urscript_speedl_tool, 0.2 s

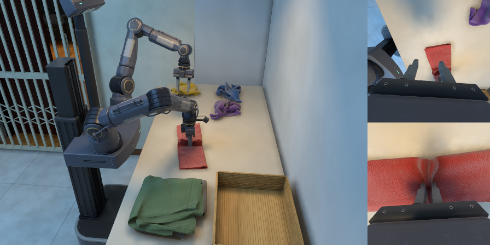R 21 954 1353, 3 100 0, 4 0 -100, 13. L -15 762 1614, -7 97 -25, 96 0 -28, 50. Base. Camera 973, -1 52 85, 100 1 0

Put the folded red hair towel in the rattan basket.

speedl(in_tool([0.002, -0.001, -0.122, 0.00, 0.00, 0.00]), a=5) # right
rq_move(241) # right
speedl(in_tool([0.001, 0.002, 0.001, 0.00, 0.00, 0.00]), a=5) # left
rq_move(140) # left
set_base([0.000, 0.000, 0.00])
